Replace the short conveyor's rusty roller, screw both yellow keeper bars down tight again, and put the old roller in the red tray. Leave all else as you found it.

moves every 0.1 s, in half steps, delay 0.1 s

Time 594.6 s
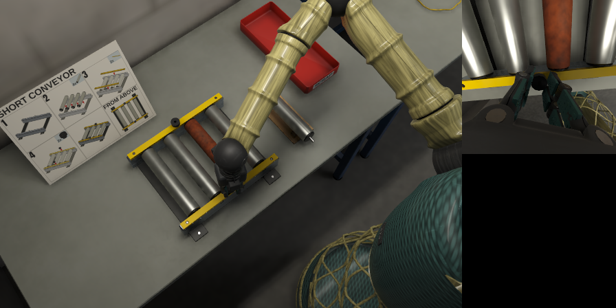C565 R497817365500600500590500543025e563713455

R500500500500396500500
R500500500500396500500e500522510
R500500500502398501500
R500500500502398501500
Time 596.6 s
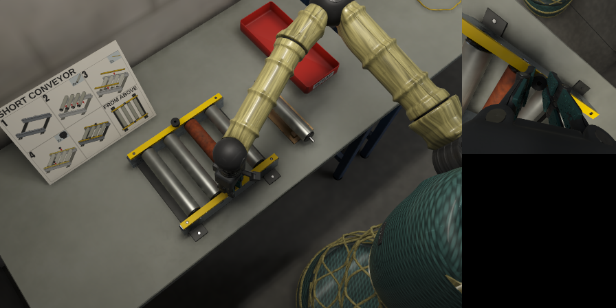C565 R497817365500600500465500406025e564728461

R500500500500398500500
R500500500502396501500e501512503
R500500500502398501500
R500500500500400500500
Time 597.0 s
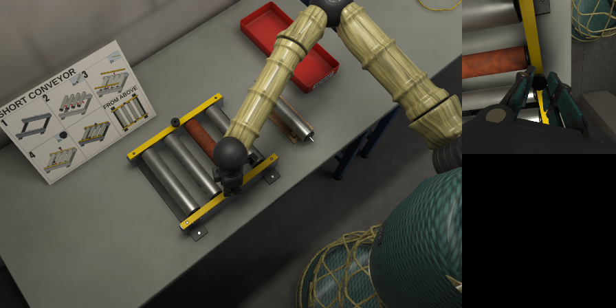C565 R497817365500600500541500409025e564730461

R500500500500428500500
R500500500500468500500
hold
hold
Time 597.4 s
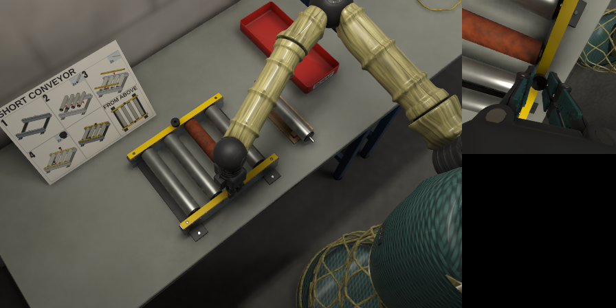C565 R497817365500600500568500426025e564731461

R500500500500544500514e500500500
R500500500500586500500
R500500500500602500500
R501498498500604500500e499494497
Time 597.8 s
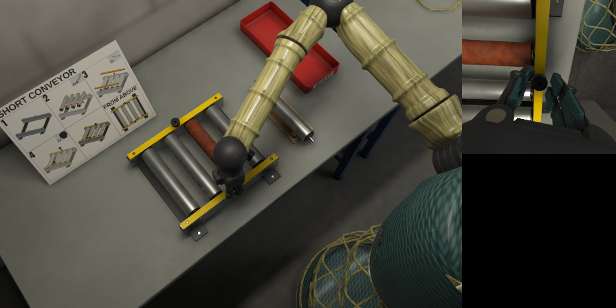C565 R497817365500600500523500403039e564729461

R501498498500602500500
R500500500500602500500
R500500500500602500500
R501500498498602499500e499492497
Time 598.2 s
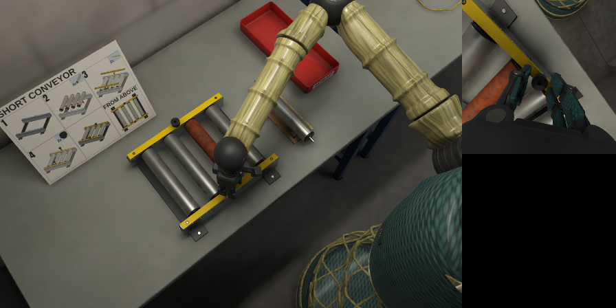C565 R497817365500600500448500415039e564727460

R499500497498604499500
R500500500500602500500e498494496
R500498500500602500500
R500498500500602500500
